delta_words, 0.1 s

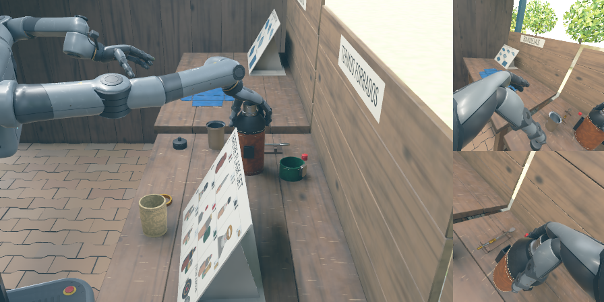R 66 578 1338, -1 100 9, 95 -2 31, 95, tips 17 -10 123, 28 100 125, 6 103 125, -17 98 121. L -301 455 1523, 77 59 -25, -41 14 -90, 96, tips 17 13 122, 29 -106 123, 6 -107 125, -18 -107 121. Base. Camera 750, 0 46 89, 100 1 0

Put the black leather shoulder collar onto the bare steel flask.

R down 2 tipaway 0 open 1t500500500i500502500m500502500r500502500 L right 0 B500500500
